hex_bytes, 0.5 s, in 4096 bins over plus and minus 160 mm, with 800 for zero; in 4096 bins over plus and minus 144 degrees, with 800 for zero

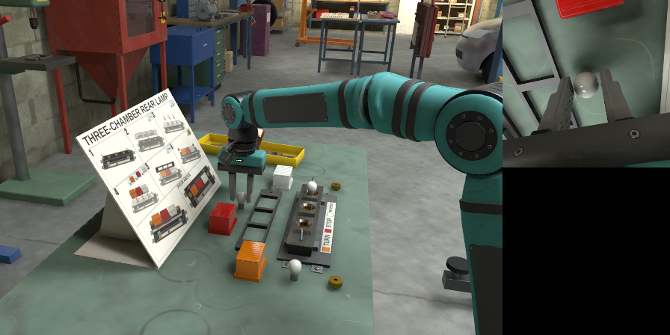R -12 510 1020, 0 100 0, -98 0 21, 30. Camera 546, 1 39 92, 100 -3 0

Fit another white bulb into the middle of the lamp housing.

7F78048098028017FFD4E
